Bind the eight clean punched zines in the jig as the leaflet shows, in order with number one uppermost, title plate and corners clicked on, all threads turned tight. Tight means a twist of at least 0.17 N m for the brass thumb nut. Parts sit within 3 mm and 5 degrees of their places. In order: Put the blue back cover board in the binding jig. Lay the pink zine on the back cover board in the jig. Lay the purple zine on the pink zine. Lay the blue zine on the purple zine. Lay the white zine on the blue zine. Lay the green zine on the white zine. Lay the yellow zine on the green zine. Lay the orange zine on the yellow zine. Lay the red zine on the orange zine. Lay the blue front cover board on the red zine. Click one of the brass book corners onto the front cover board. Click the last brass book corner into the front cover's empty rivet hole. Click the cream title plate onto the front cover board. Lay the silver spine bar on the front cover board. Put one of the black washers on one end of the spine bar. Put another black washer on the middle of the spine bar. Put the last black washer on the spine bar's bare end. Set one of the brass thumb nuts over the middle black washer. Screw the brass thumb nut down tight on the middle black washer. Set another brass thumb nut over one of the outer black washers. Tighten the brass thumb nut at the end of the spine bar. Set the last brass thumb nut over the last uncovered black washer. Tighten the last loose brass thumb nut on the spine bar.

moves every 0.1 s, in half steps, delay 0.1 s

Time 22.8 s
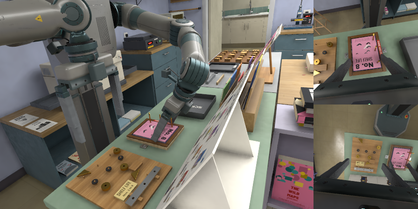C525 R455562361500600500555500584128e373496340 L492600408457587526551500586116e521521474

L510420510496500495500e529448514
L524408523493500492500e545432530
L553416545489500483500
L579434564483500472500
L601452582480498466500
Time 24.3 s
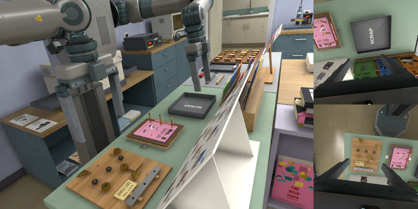C525 R455562361500600500555500584128e372496340 L543571446518598489551501586116e554488537

L615458594475500459500
L617458595475500459500
L615458594475500459500
L615456594476500457500
L613456593476498457500
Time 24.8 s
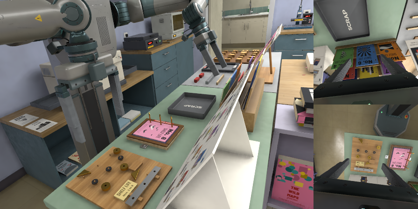C525 R455562361500600500555500584128e372495340 L566563464544585473551501586116e553488567

L609458588477498460500
L602466580479500463500
L588490556484500471500
L571514533488500480500
L551532510e497526510
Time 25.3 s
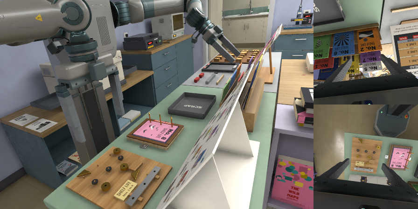C525 R455562361500600500555500584128e372495340 L587558480563568462551500586116e547494588

L536534497e503518490
L519524495e506510485
Le504506489
L500504500
hold
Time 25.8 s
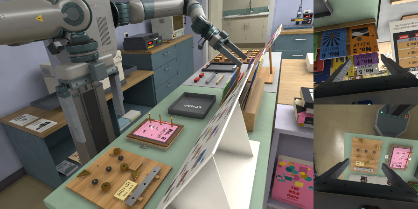C525 R455562361500600500555500584128e372495340 L593563479566565461551500586116e547496588

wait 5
L497498501
hold
hold
L504504497
L510510494501500498500
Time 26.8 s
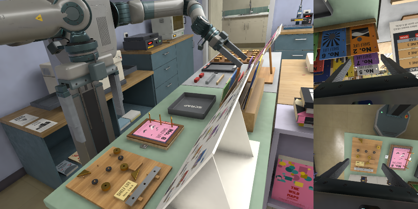C525 R455562361500600500555500584128e372495340 L593563479566565461551500586116e547496588

L517518489
L521522487
L521522487
L517516489
hold
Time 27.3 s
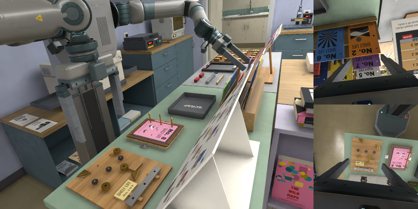C525 R455562361500600500555500584128e372495340 L597567476566564461551500586116e549498584

hold
hold
hold
L499500502498498499460
L499500502500498500460
L499500502500500500490
